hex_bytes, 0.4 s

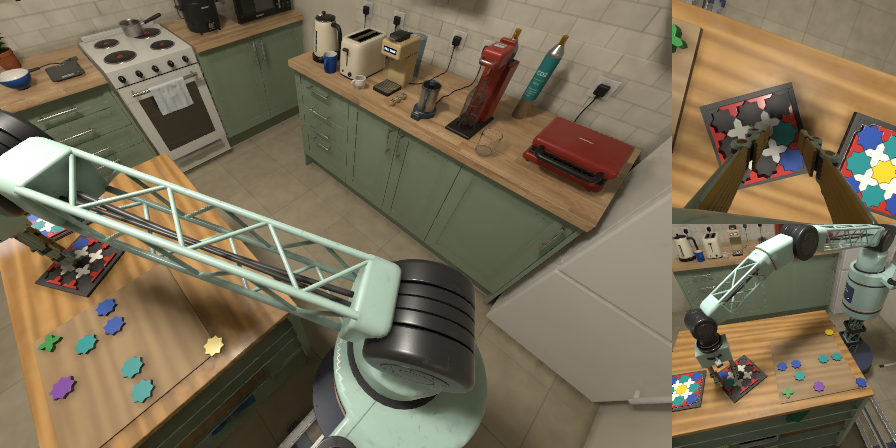R -911 766 432, 1 100 -1, -81 1 59, 58. Base. Camera 821, 0 81 58, 100 0 0

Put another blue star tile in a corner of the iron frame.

81652D7238007FF870A5C800800800
